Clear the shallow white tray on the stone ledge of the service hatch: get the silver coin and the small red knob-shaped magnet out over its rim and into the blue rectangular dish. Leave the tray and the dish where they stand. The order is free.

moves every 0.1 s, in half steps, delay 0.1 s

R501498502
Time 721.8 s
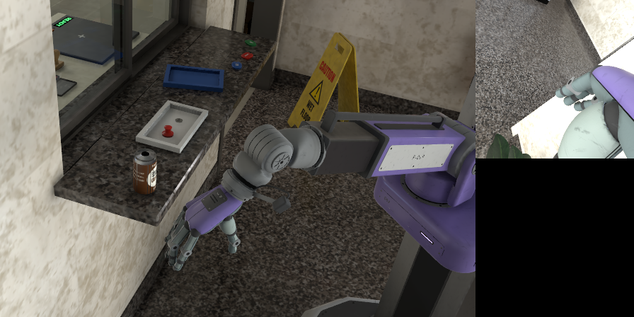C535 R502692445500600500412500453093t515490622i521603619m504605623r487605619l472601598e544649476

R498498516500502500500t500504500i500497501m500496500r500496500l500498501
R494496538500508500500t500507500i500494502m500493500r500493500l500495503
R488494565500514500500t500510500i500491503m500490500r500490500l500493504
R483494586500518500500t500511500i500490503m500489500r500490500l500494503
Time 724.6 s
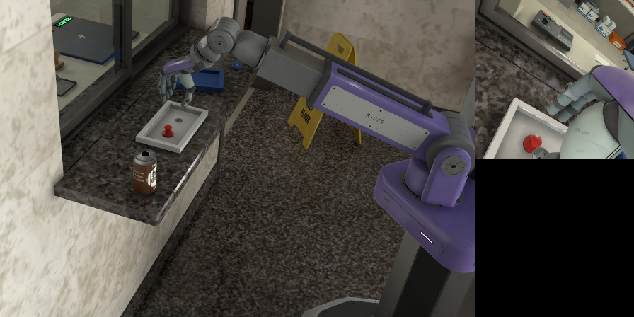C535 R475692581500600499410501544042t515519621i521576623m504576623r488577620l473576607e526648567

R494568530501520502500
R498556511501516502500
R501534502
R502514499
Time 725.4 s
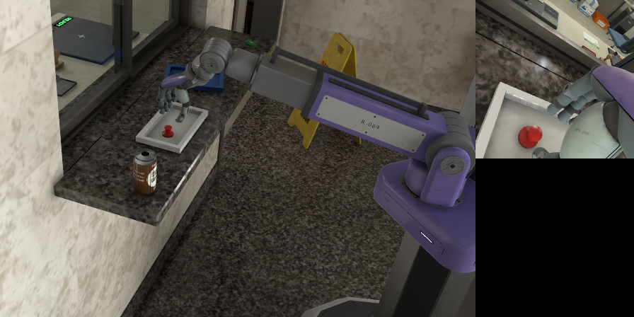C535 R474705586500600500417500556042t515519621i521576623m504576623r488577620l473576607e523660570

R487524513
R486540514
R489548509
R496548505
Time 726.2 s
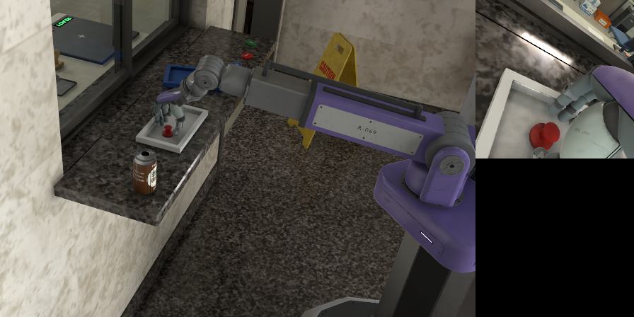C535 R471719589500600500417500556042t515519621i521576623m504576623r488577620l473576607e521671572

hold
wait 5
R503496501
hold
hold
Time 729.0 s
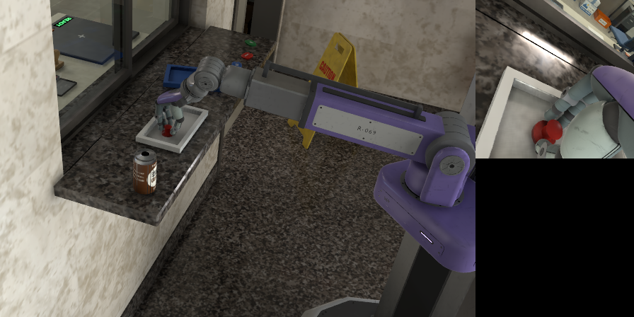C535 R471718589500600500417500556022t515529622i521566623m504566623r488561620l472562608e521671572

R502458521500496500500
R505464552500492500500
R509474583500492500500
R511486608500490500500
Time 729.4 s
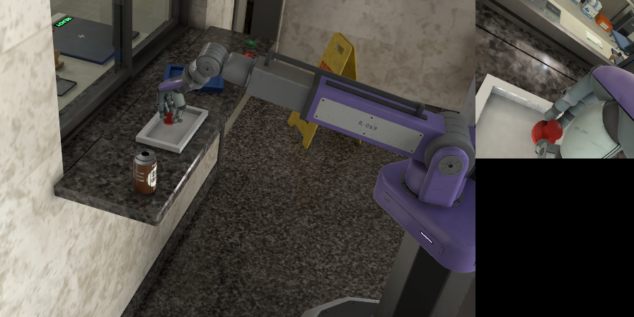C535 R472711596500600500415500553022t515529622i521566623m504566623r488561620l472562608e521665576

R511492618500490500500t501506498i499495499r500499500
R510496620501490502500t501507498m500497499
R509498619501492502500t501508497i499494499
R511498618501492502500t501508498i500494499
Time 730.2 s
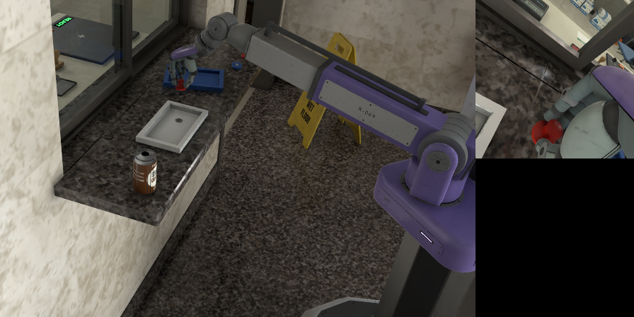C535 R476710642500600500409500542021t515529621i521566623m504565622r488560620l472562608e524664618

R511502615501492502500
R509510604500492500500
R510518587500494500500
R505528554
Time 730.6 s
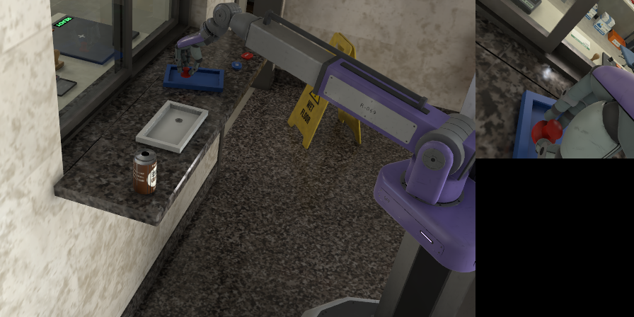C535 R478712664500600499407500536021t515529621i521566623m504565622r488560620l472562608e525664640

R505536526
R501534504
R502522499
hold
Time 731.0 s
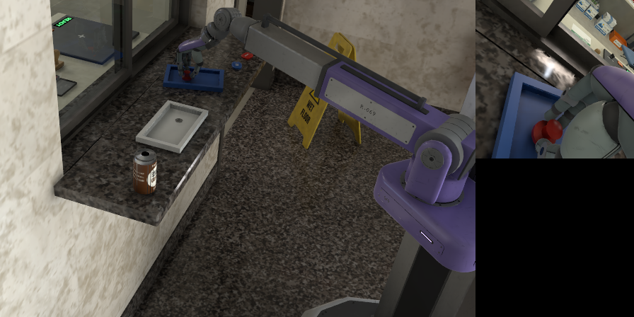C535 R478718669500600499407500536021t515529621i521566623m504565622r488560620l472562608e525670647

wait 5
R501498497
hold
hold
hold
Rt500504499i500497500m500499500
Rt500501500i500501500m500501500
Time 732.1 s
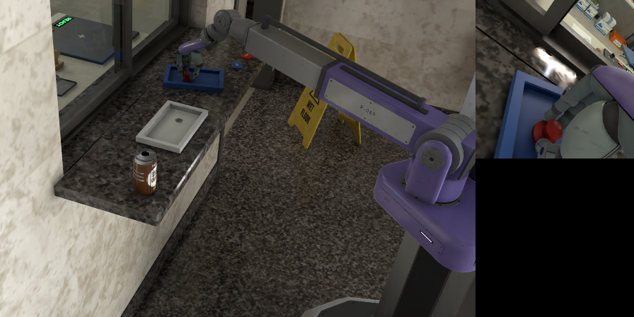C535 R478719669500600500407500536021t515529621i521566623m504565622r488560620l472562608e525671647

Rt500499500r500501500l500501500
Rm500501500
Rt500499500i500501500m500501500r500502500l500502500
Rt500498500r500502500l500502500
Rt500496500i500504499m500503500r500504500l500504500
Rt500497500
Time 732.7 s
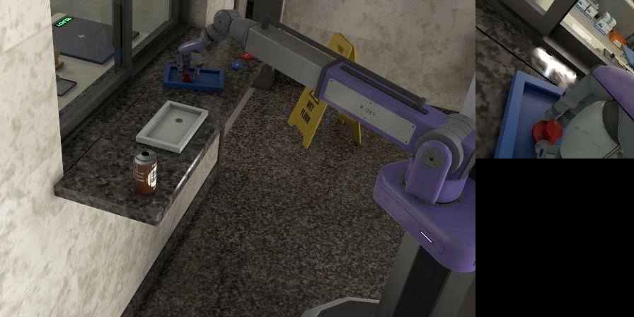C535 R478719669500600500407500536025t515527622i521568623m504567623r488561620l472564608e525671647

Ri500503499m500503500r500505500l500505500
Rt500499500i500501500r500507500l500507500
R501492497r500507500
R501480497
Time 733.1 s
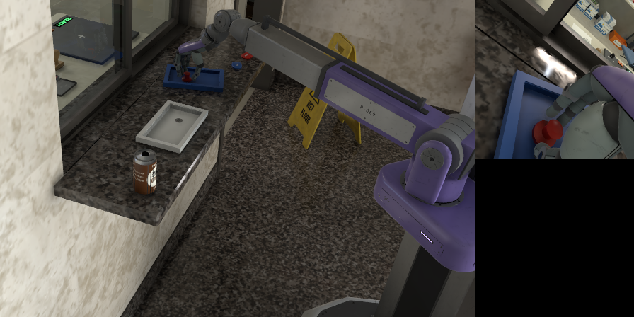C535 R478719669500600500407500536031t515525622i521571623m504570623r488567620l472570608e525671647

R501462497
R502444496
R501438483
R502448463
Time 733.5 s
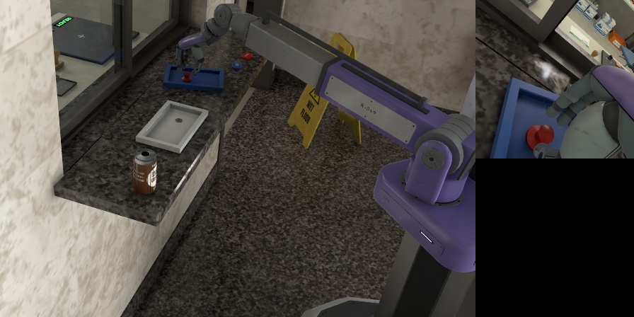C535 R478713669500600500407500536032t515524622i521571623m504571623r488572620l472573608e525666647

R501466458
R501484473
hold
hold
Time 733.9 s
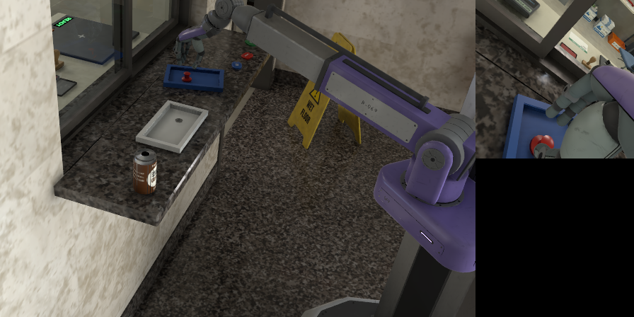C535 R478706663500600500407500536032t515524622i521571623m504571623r488572620l472573608e525660641

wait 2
Rt500499500i499502500
Rt500492502i499510501m501493497r500495498l500499500
Rt500480502i497521499m501480488r501482491l503488499
Rt500473501i495527496m502471475r502466475l507470489
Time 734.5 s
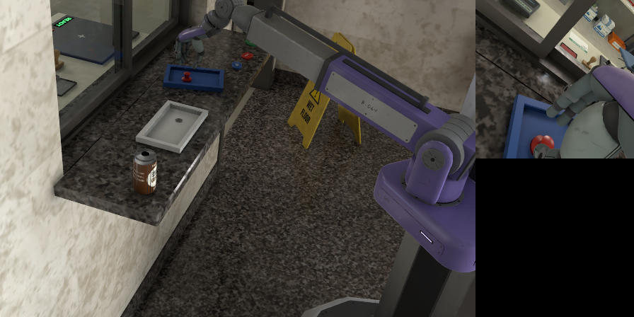C535 R478706663500600500407500536034t515522622i521574623m504569622r488571620l472573608e525660641

Rt500474499i495522495m502476472r503468466l508464473
Rt500483498i497513496m502485477r502479472l506472467
Rm501494487r501491481l503488476
Rm500497493r501497492l502497487
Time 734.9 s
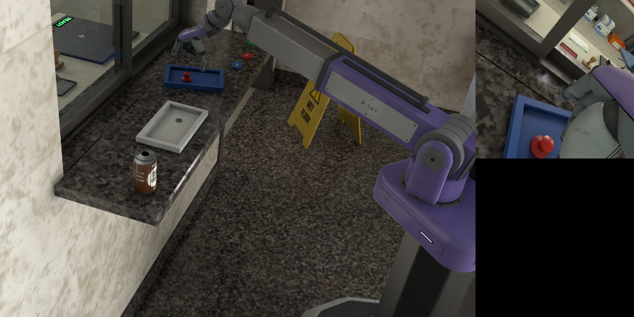C535 R478706663500600500407500536063t515493623i516602619m506539593r490534587l480536585e525660641

Rm500499497r501499495l502499495
R501498487500504500500t500503500i500497501l502500496
R501498468500512500500t500507500i500494502
R501500444503522501500t501510500i500491503
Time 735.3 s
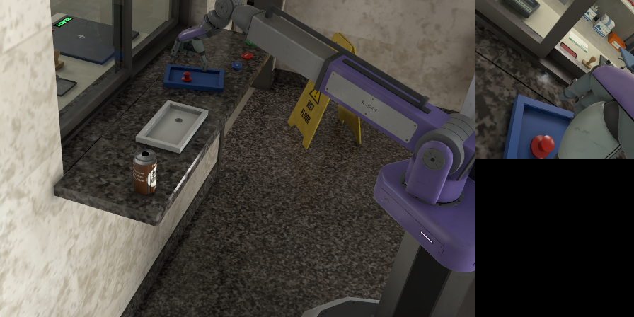C535 R478706662500600499407500537064t515491622i515603619m506537587r492532579l481532572e525660641

R503500421503530501500t500511500i499490502
R505500406501536502500t500509497i499489496
R504502397501538502500t500511490i500490492
R502502395501538502500t500510487i501490487
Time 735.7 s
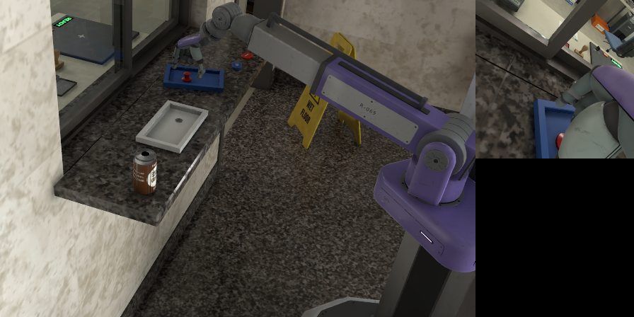C535 R479706649499600500416499553046t515503622i515591621m506537587r492532578l482533570e526660623

R503502392500540500500t501509488i502491487
R504502394500540500500t501508492i502490491
R504506394500540500500t501509495i501490496
R502512402501538502500t501510496i501491499
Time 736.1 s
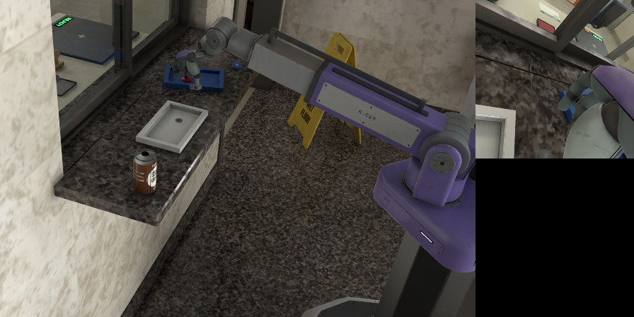C535 R479707628499600501433498574027t516516608i517578606m506537587r492532578l482533570e524662600

R502520412501538502500t500504498i500495500
R502528434500536500500t500504499i500497500
R502532460500530500500t500501500
R499526481500520500500t500502499i500496498m500499499r500499498l501500499
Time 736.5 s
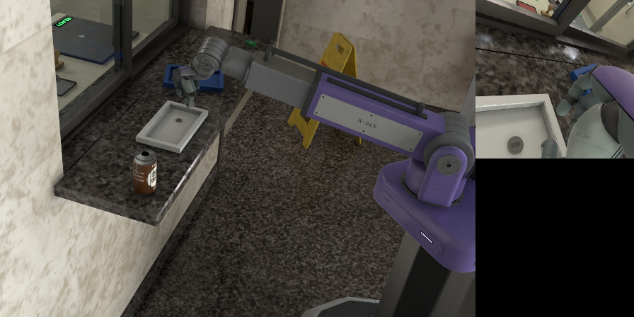C535 R479711611498600503454497589015t517523604i517570605m506537587r492532578l482533570e520665580

R500514493t500500499i500499500m499500500r500500499l501500500
Rm500500501
Rt501501500m500500501l500500501
Ri500501500
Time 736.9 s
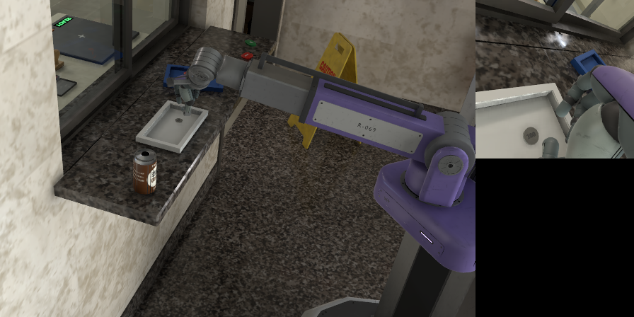C535 R479714608498600503462496593013t517525603i517568605m506536587r492532578l482532570e518668577

hold
Rt500501500
R501498502
R502498503
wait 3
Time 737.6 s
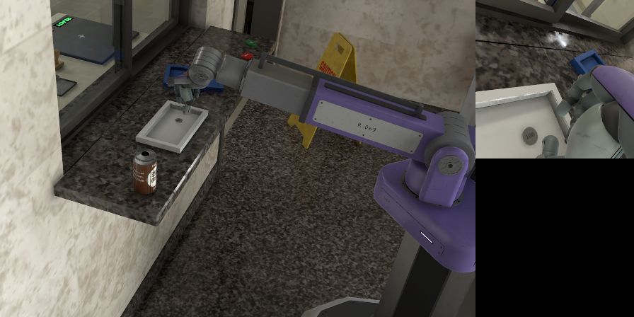C535 R479714609498600503462497593011t518527604i518569605m506536587r492532578l482532570e518668577

R499506498
R496516498
R493530497
R494540499
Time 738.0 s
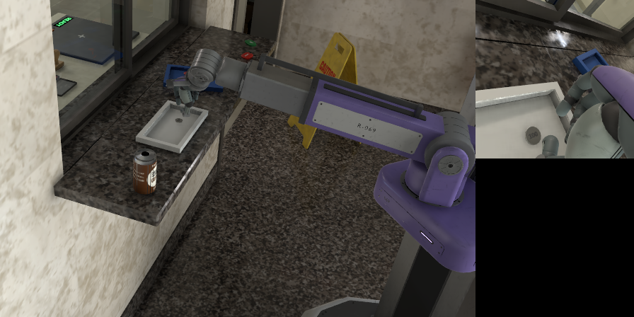C535 R479716609498600503462497593011t518527604i518569605m506536587r492532578l482532570e518670577

R497540499
R500528500
R502510499
hold
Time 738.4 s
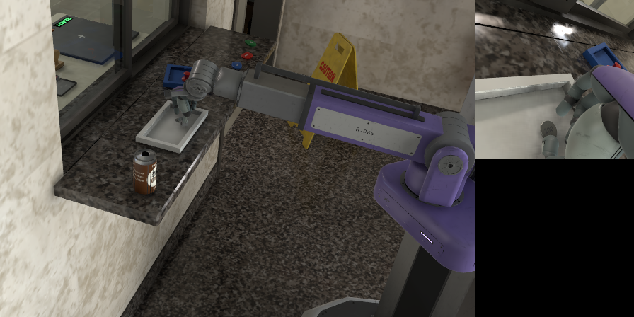C535 R478723608498600503462497593011t518527604i518569605m506536587r492532578l482532570e517676577

R502498499
R502502499
hold
hold
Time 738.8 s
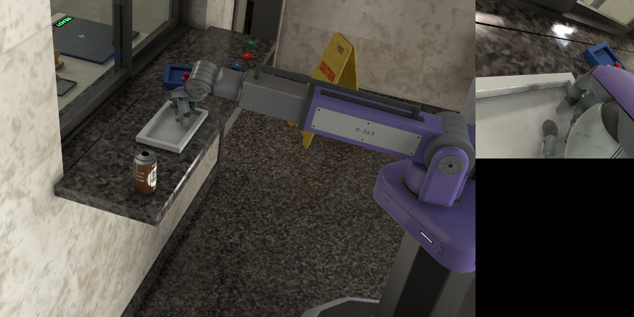C535 R478724608498600503462497593011t518527604i518569605m506536587r492532578l482532570e517676577

R500500500
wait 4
R503500501
hold
R501502502
R500502500
hold
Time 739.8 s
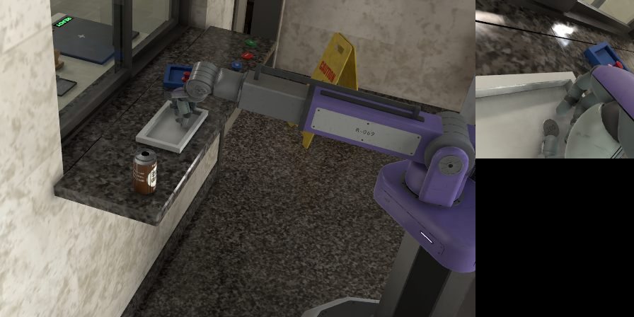C535 R478724609498600503462497593011t518527604i518569605m506536587r492532578l482532570e517677577

R502500499
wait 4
R500500500
hold
R502502499
R503502501
hold
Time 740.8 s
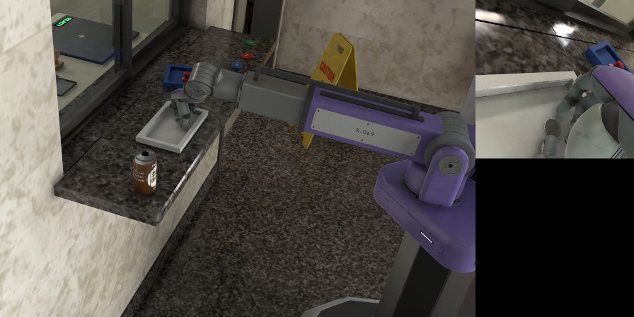C535 R478725608498600503462497593011t518527604i518569605m506536587r492532578l482532570e517677577

hold
R500500500
hold
hold
R502500499
hold
hold
hold
R500502500i499500501
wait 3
R502500499t500503500i500497500
Rt500505501i501495500
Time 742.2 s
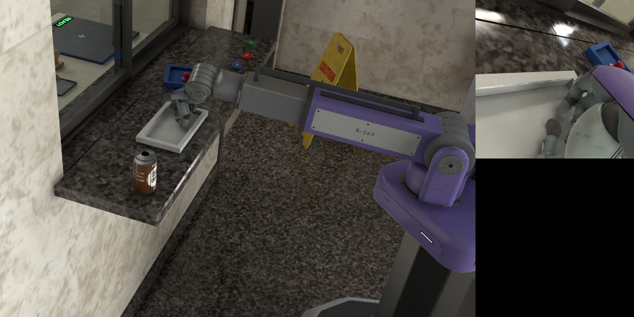C535 R478725608498600503462496593011t517527604i517568605m506536587r492532578l482532570e517678577

R502502499t500504500
Rt500503500i501495499
Ri500495499
R501500502t500502500i500495499
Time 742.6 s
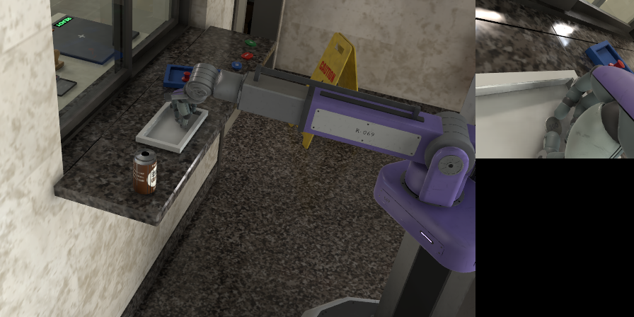C535 R478725608498600503462496593003t517531604i519563604m506536587r492532578l482532570e517678577

Rt500498500i500499500
Rt500501499i500498499m500500498r500499498l501500499
Rm500498496r500499496l501499496
Rt500503499i500497499m500498496
Rm500498496r500499496l501499496
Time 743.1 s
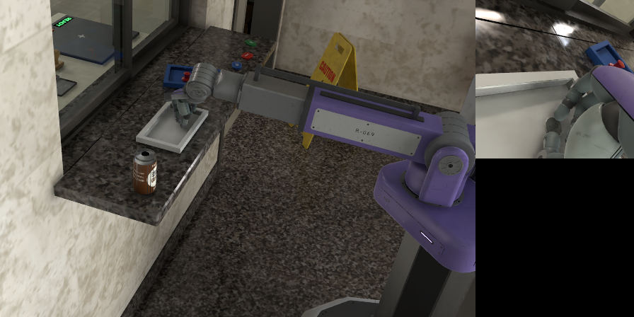C535 R478725609498600503462497593003t517531604i518562604m506536585r492531577l482532569e517678577

Rm500499496r500499496l501500497
Ri501496498m500499496r500499496l501500497
Rm500499497r500499496
R500492500m500500497r500500496
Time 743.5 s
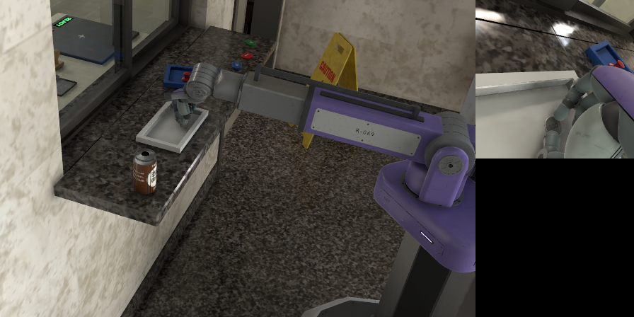C535 R478725609498600503462496593001t518532604i518562605m506534580r492530572l483531564e517678577

R502482499
R501466502
R502456506
R507452529500496500500
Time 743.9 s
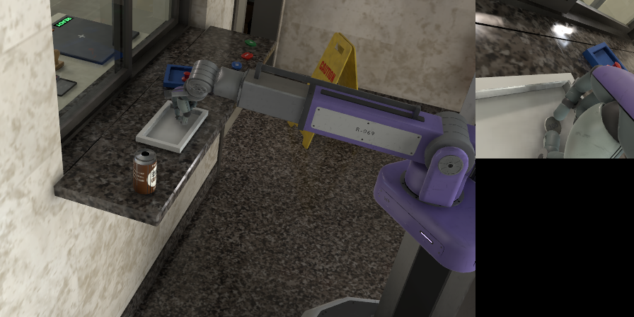C535 R478722609498600503462497592001t518532604i519562605m507533577r492530570l483531563e517675577

R513458556500492500500
R518468584500486500500
R520482599500484500500
R523490607500482500500
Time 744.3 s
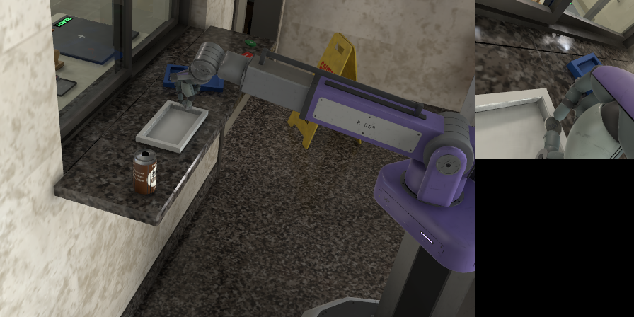C535 R480714618498600503458497590001t518532604i519562605m507534577r492530569l483531563e520668586

R523496607501480502500
R523498607501480502500
R523500607501482502500
R521498608500482500500
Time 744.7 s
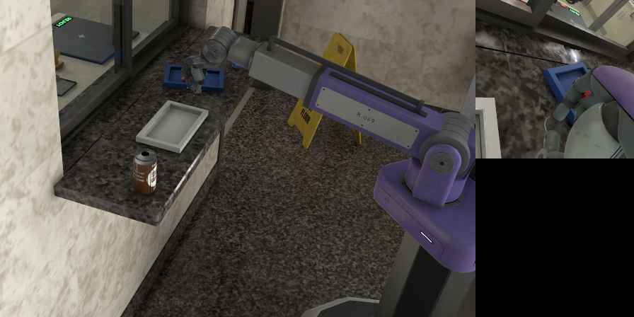C535 R484713639498600502446497584001t518532604i519562605m507534577r492530569l483531563e526667606

R520500607502482499500
R522502605503482501500
R522508603501482502500
R520522585501484502500
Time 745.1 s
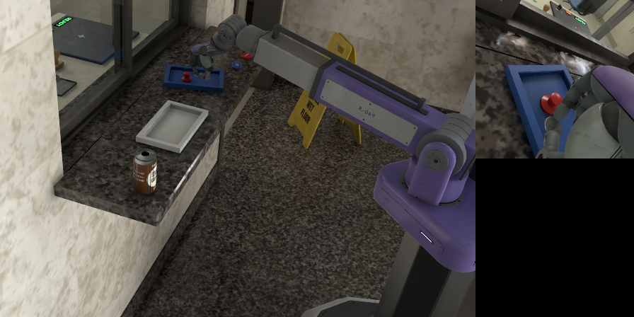C535 R488714661498600502436497577001t518532604i519562605m507534577r492530569l483531563e531668626

R513536563500488500500
R508544533
R502542511
R502534499501500502500
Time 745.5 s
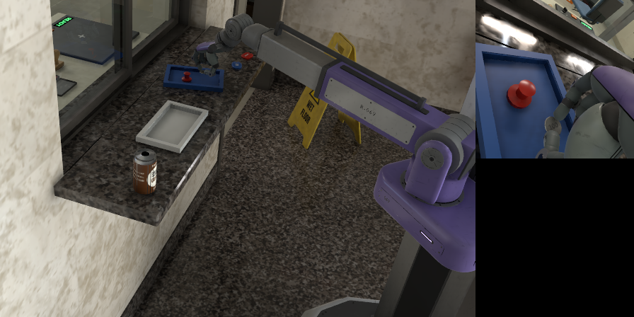C535 R491720674498600502429497571001t518532604i519562605m507534577r492530569l483531563e534673640

R501520497
hold
hold
hold
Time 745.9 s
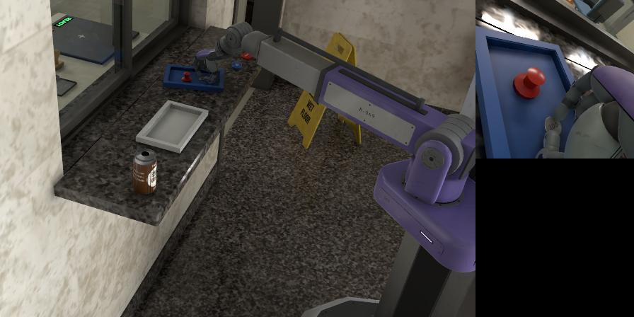C535 R491725674497600502429496571001t518532604i519562605m507534577r492530569l483531563e534677640

hold
hold
R501498497
hold
hold
R501498497
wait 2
Ri500497499l501500500
Rt500501500i500499500r500500499l501500500
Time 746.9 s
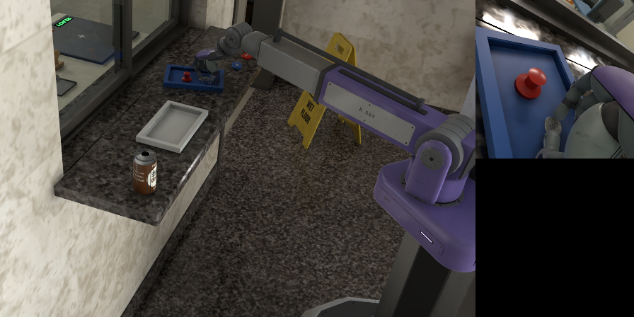C535 R491725674497600502429496571001t518532604i519562605m507534577r492530569l483531563e534677640

Rt500499500i500501500r500500501l500500501
Rr500500501l500500501
Rt500498500i500501500r499500500
Rt500496500i499505500m500501503r499500503l500501502
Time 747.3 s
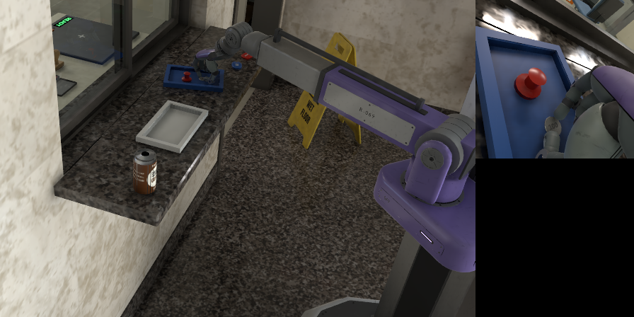C535 R491725674497600502429496571002t518531604i519563605m507534577r492530570l482531563e534677640

Rt500493501i499507500r499500504l500501505
Rt500495500m500502505r500500505l500501506
Rm500501503r500501503
Rt499499499m500501503r500501503l500501503
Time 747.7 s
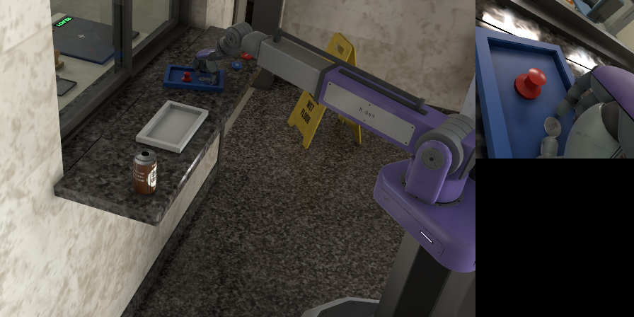C535 R491725674497600502429496571013t518525604i518570605m507535582r492530576l482532568e534677640

Rm500501503l500501502
hold
R502496499m500501503
R502490499l501500501
R501484497
R501472497
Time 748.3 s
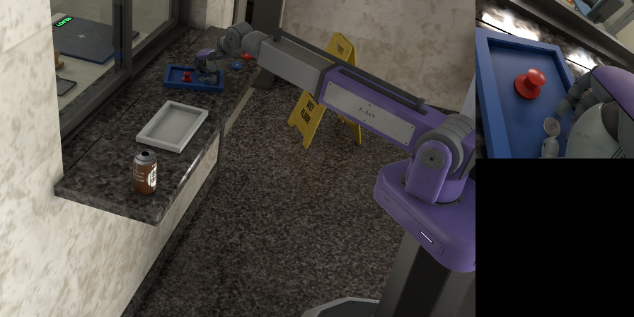C535 R491724674497600502429496571014t517525603i518570605m507536586r491531578l482532570e534677640

R501460497
R502442499
R503428498
R512418492
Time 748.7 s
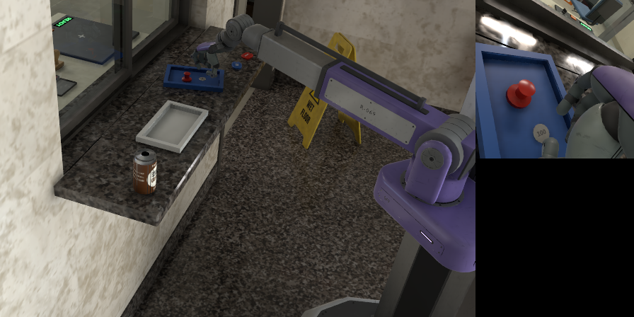C535 R491717674497600502429496571014t517525603i518570605m507536586r491531578l482532570e534671640

R521414484
R531420477
R536432474
R536450474
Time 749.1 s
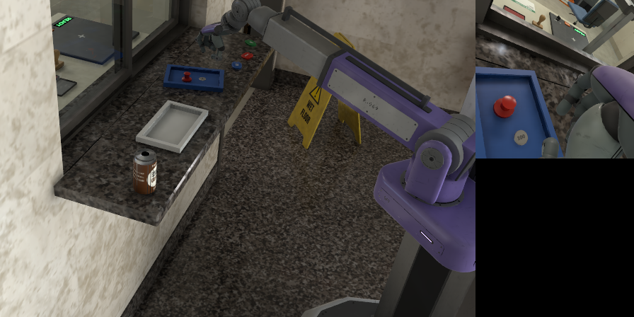C535 R495701672497600502429496571014t517525603i518570605m507536586r491531578l482532570e538657638

R529464478
R517480486
hold
hold
